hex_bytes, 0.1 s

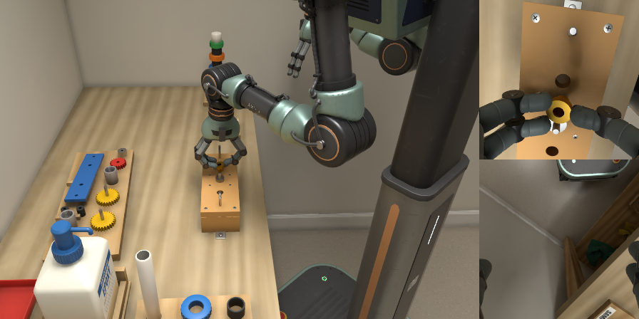R 222 564 1270, 0 100 0, -73 0 -68, 126, tips 0 -75 146, 12 74 147, -12 74 147. L -43 662 877, -4 100 0, 99 4 13, 15, tips 0 18 129, 12 -14 130, -12 -14 130. Base. Camera 751, 1 59 81, 100 -1 0

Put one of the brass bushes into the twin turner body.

8008008008008008000008008008008008008008008008007F9809820800800800FF7800800800800800800800800800800800800
